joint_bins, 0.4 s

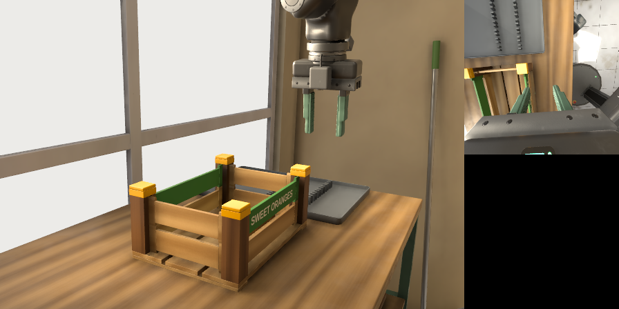R joints -18 27 95 -8 56 73, 510 51 222, 8 -9 -99, -78 -63 0, 46. Torso joints 484. Base. Camera -106 479 331, 91 -36 -22, -37 -93 2

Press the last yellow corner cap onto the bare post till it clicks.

135 119 127 150 144 109 108 128 128 128 128
